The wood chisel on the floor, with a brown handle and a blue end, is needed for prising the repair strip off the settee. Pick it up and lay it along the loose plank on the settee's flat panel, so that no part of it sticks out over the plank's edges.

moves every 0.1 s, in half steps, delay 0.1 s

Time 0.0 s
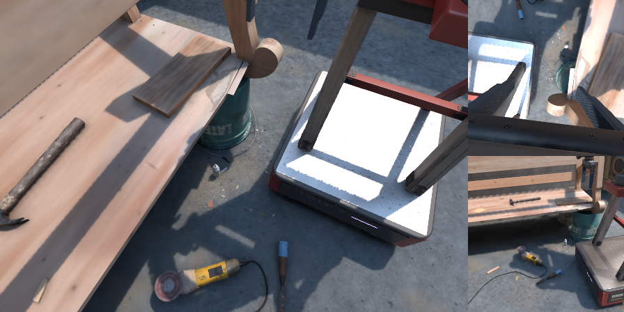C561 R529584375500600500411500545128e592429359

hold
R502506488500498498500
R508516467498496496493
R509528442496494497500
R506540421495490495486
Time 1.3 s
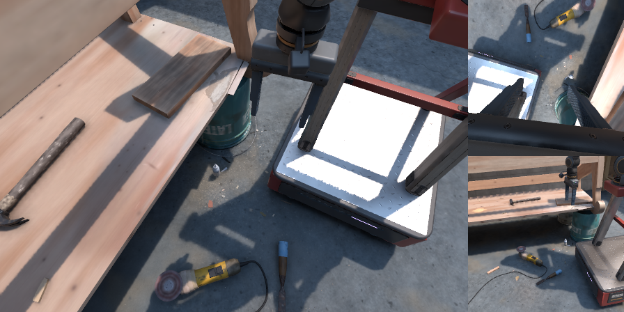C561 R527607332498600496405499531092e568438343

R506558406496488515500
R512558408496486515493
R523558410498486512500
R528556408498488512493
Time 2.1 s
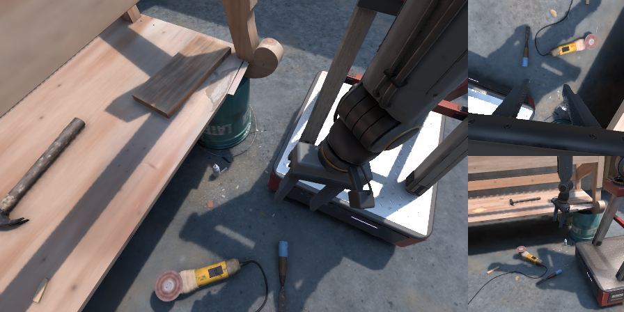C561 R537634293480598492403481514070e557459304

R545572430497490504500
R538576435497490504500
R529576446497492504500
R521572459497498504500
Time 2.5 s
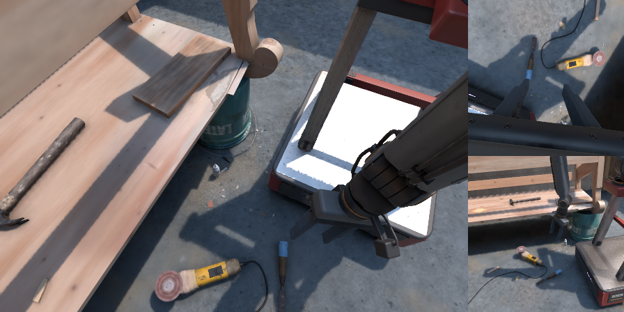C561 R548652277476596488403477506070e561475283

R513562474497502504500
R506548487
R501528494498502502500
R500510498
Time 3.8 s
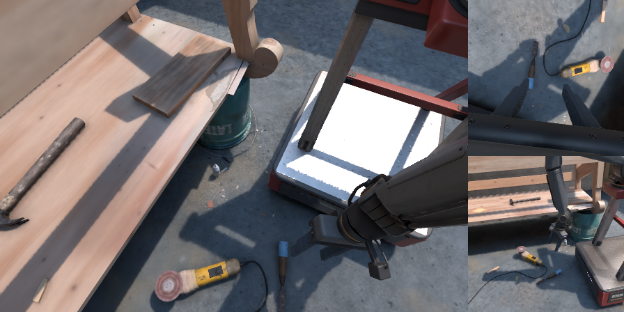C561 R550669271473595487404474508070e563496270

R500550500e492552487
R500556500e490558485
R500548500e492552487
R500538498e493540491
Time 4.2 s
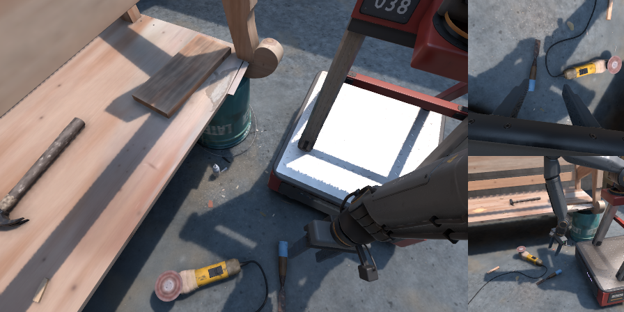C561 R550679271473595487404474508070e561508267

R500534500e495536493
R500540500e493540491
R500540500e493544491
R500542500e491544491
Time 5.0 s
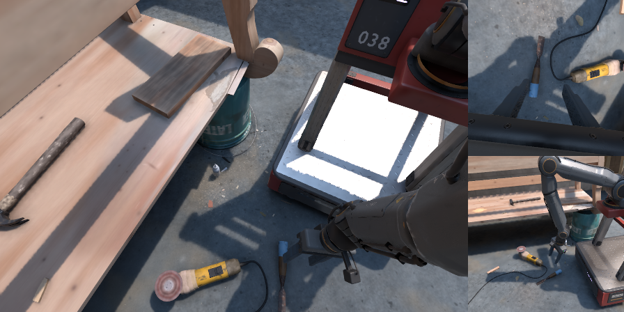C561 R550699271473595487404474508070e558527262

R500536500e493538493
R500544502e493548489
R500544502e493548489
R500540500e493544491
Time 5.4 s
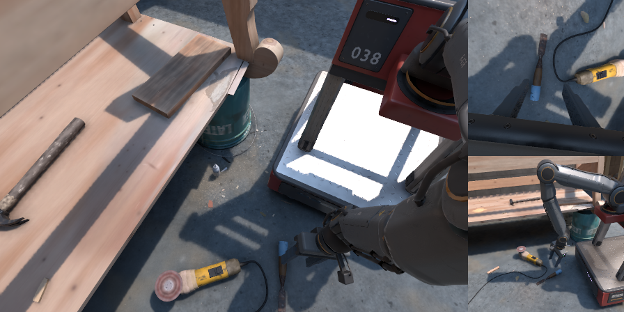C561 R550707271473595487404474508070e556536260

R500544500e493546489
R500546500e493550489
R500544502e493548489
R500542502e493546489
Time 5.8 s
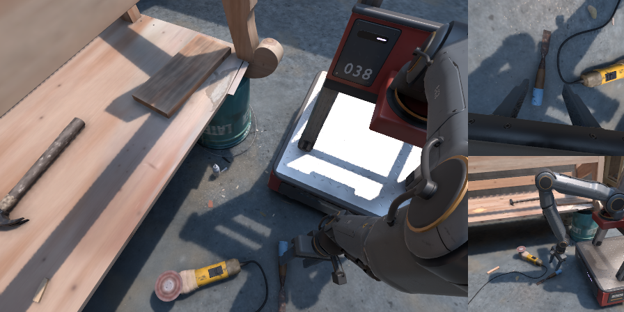C561 R550717271473595487404474508070e555547258

R500538500e493542491
R500534500e495536493
R500524502e497526494
R502514502
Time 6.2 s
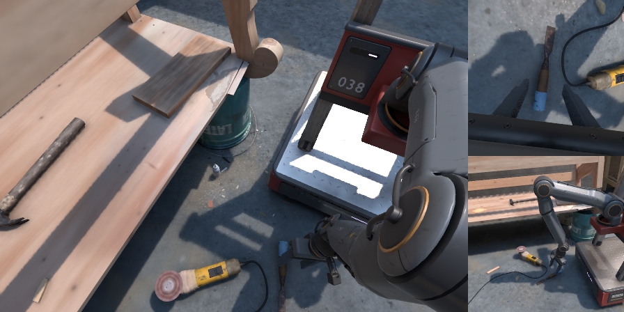C561 R550725271473595487404474508070e553556256

hold
hold
hold
R500502500
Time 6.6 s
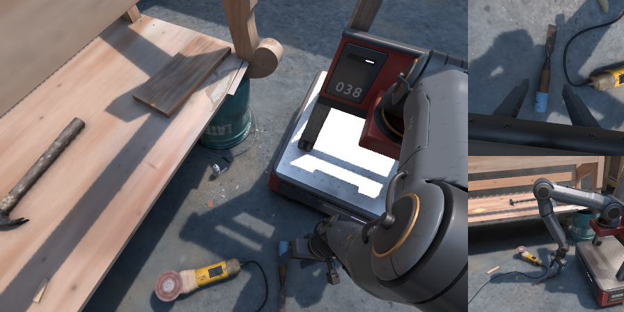C561 R550727272473595487404474508070e553558255

hold
R498504500500500500486
R496522502
R493540505500500500477
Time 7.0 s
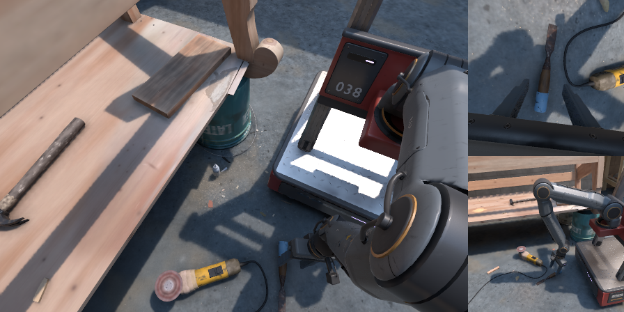C561 R550728272473595487404474508070e553558255

R491552505
R488556502500500500495
R488550500
R488540498
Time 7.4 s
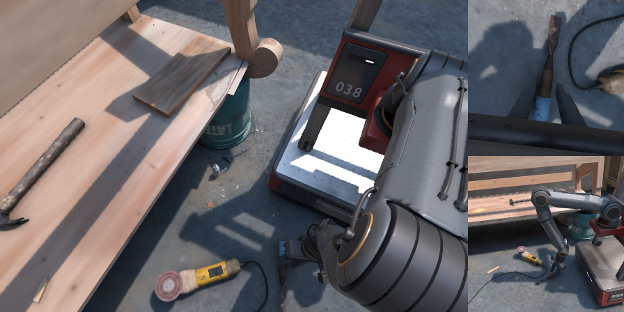C561 R548740272473595487404474508042e548570254

R492530499
R496520501
R498510500
hold
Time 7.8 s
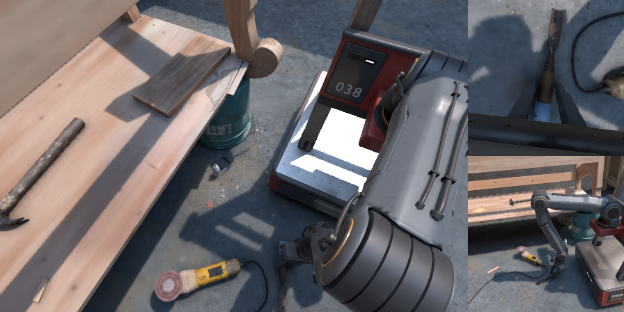C561 R546745272473595487404474508042e546577254

R498504498500500500460
R498504498500500500460
R498504498500500502460
R500504500500500502468
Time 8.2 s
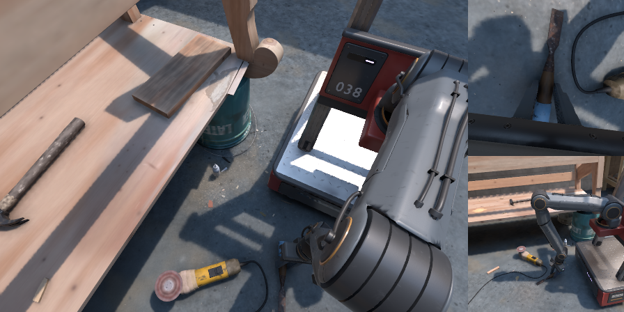C561 R546745272474596487404475508028e545576255

hold
hold
hold
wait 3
R500480502
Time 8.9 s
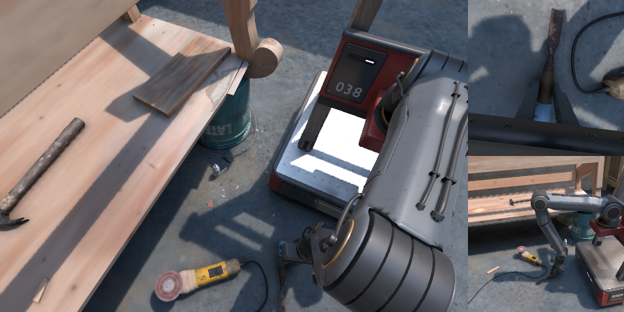C561 R546745272473595487404474508028e546577254

R498454502
R491426505500502498500
R481408508500504500500
R467402510500506502500
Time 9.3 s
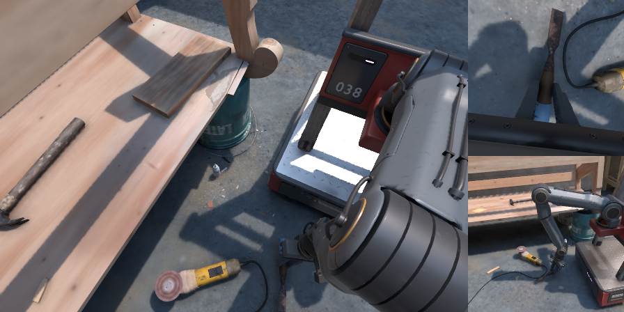C561 R545736273474596487404475508028e545567257

R453404514500508502500
R442410520500510502500
R435414525500512502500
R431420527500512502500
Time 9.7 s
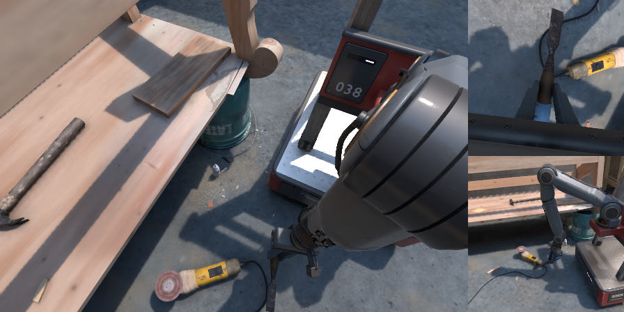C561 R535715276472595488405474514028e543543271

R429422531498512502500
R428424537499512504500
R429428543501510504500
R432428549501508504500
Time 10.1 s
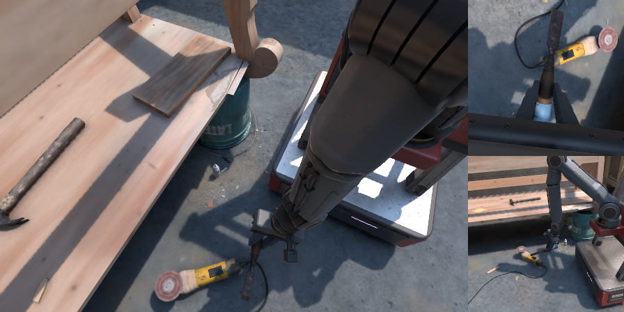C561 R518696284469595490407472523028e543525291

R436428555501508504500
R439428560501506504500
R444428564501506504500
R451430571503506506500
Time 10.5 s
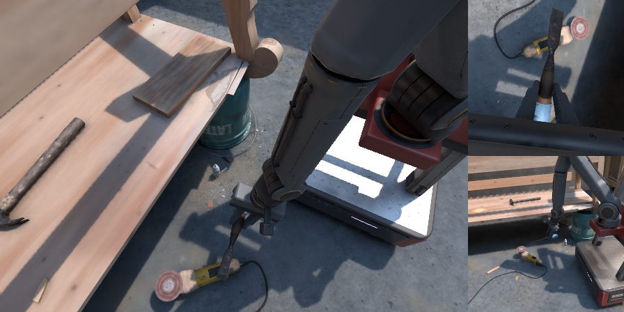C561 R504681296467594491409471528028e548512309

R457430574503504508500
R464430579503502508500
R470432582503504508500
R477434588505504507500
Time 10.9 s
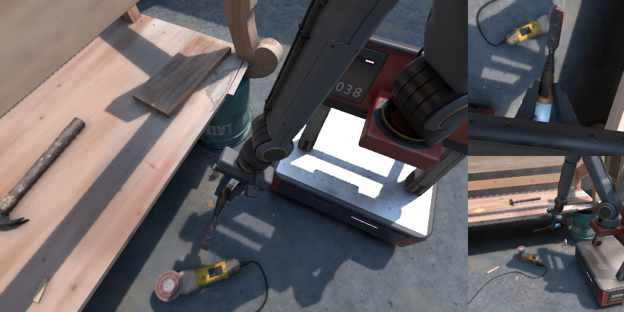C561 R495665313462592493411466530028e558502325

R485438587505504505500
R493454569
R499470553502504500500
R500480544502504500500
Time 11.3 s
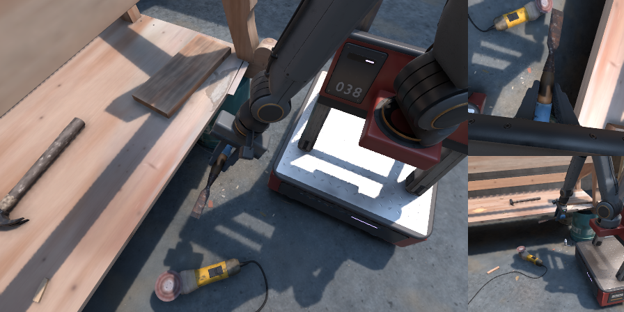C561 R492653329460591497413463531028e571495335

R499478540500502500500
R502476544500502498500
R504464566498504498500
R507454588500508498500
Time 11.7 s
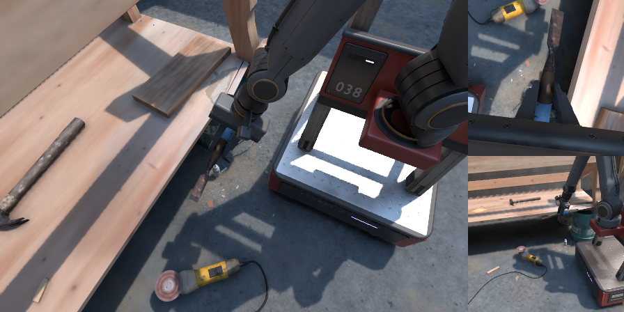C561 R492648338461592498413464533028e576493338

R509448600502510500500
R511454605504510499500
R512458607504510501500
R508462610504512501500
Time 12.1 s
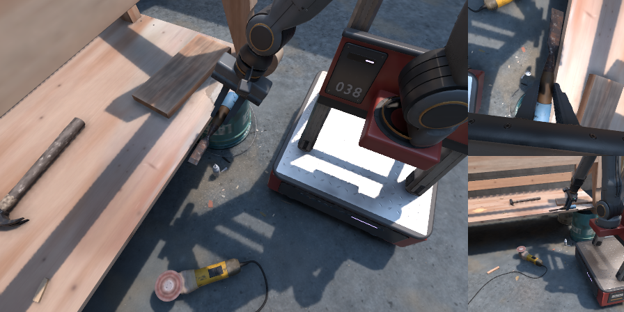C561 R494637359461592501416464539028e587491342

R500468609506514501500
R490474610506512501500
R476482608506510501500
R458490600506508501500
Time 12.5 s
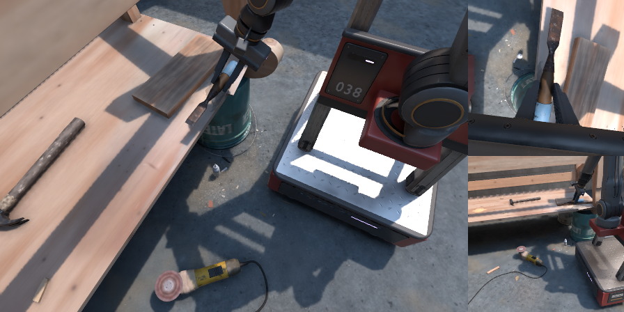C561 R493630383460591506420462546028e590490346

R448500583506504499500
R445506561506500499500
R453510542
R465508525502498502500
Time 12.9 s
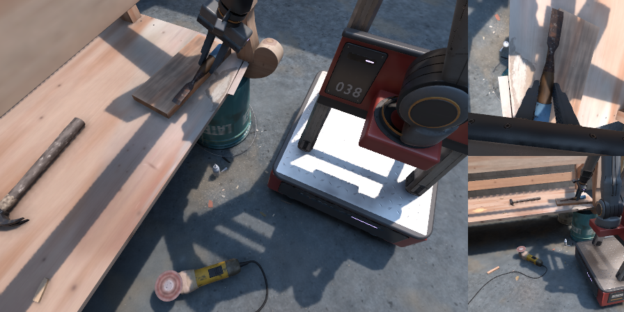C561 R482630399460591510421460546028e580493353

R481504512
hold
hold
hold
R487504508
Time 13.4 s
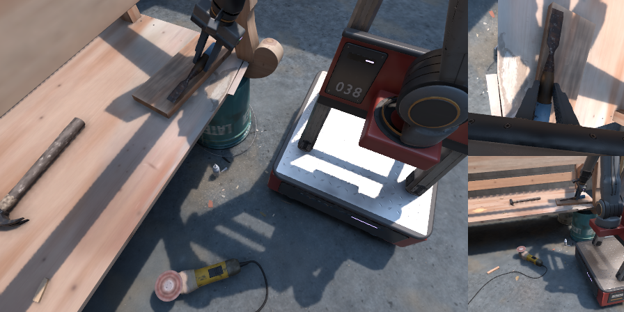C561 R479631401460591510421460545028e576495356

R476512515
R474516515500498502500
R476516515
R481516512
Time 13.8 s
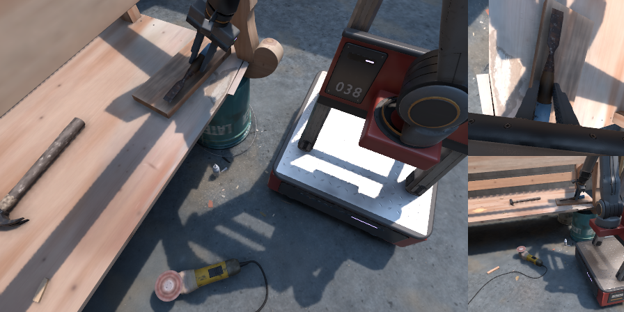C561 R475634403459591510420459545028e571497358

R487516510
R493512505
R496508502
R498504500
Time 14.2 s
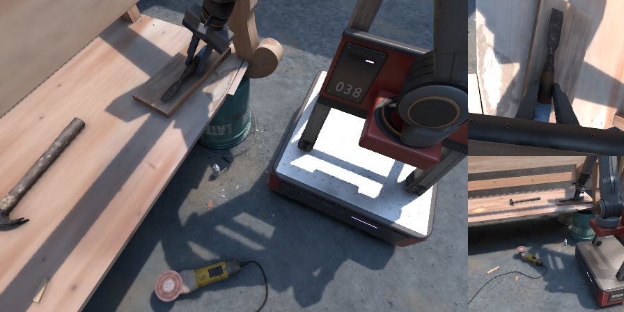C561 R472637406459591510420459545028e567499361

hold
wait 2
R502500500500500500510
R502500500500500500507
hold
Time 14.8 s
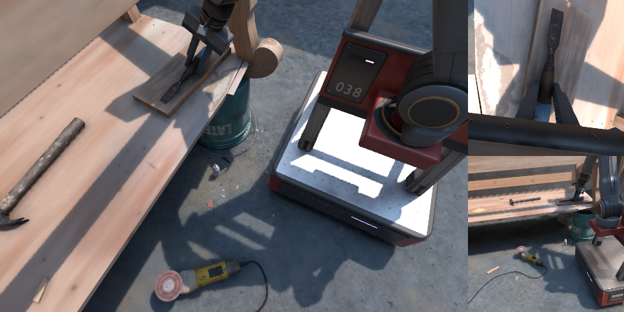C561 R471638406459591510421459545028e566499361

hold
hold
hold
R502494500500500500503
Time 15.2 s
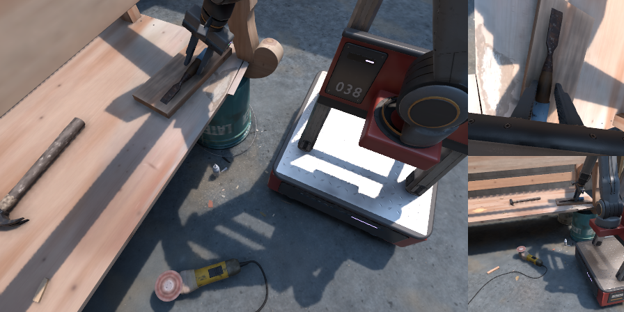C561 R471638406459590510421459545035e567499361

R506484497502500502500
R513472490502500502521
R520462481502500502500
R528458470502498502539
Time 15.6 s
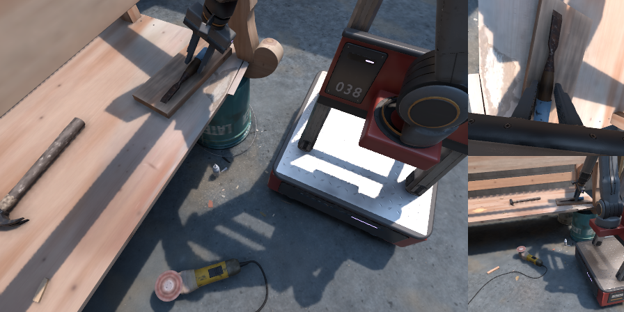C561 R473635405458590511421458544035e570498359

R537456455500496502500
R543462440500494500506
R547472427498492498500
R546480421498490498500
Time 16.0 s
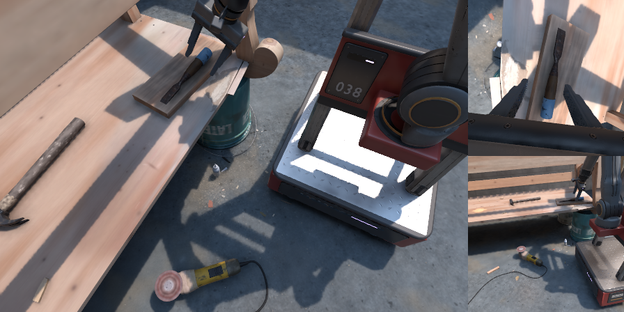C561 R480626395456589511420456542075e582492351

R544488420498488498500
R541496424498488496500
R534500435498490496500
R526502448498492498500
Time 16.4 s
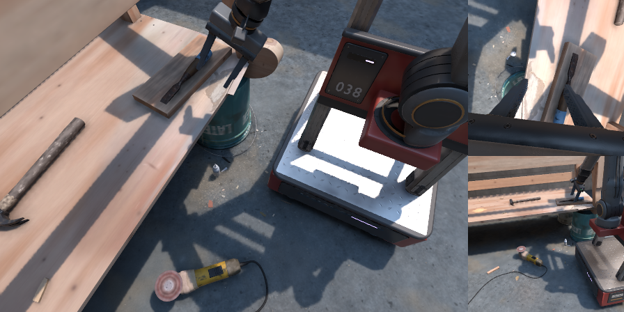C561 R489623380457590507417457537075e595489343

R517502461
R513502476500496498500
R505500489
hold
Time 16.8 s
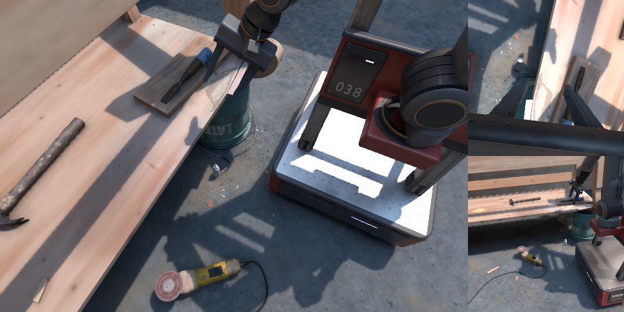C561 R494623370457590504415458533075e600489341

R500500500498500500500
hold
hold
hold
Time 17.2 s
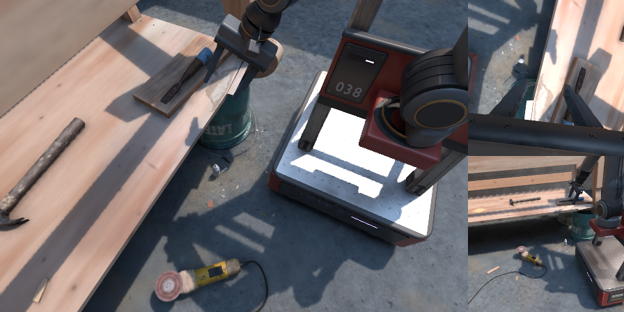C561 R495623369458591503415459532075e600489341

hold
hold
hold
hold
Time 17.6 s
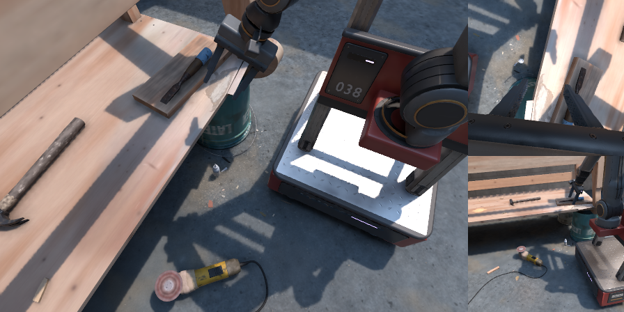C561 R495623369458591503415459532075e600489341

hold
hold
hold
hold
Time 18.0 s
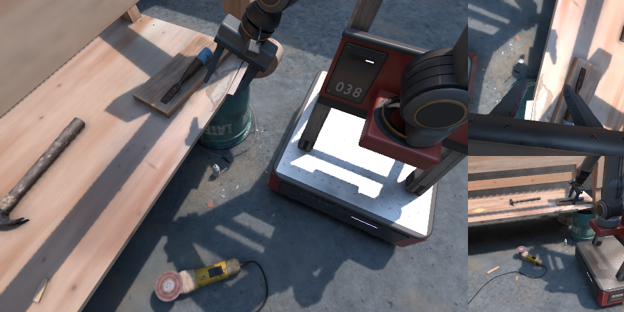C561 R495623369458591503415459532075e600489341

done
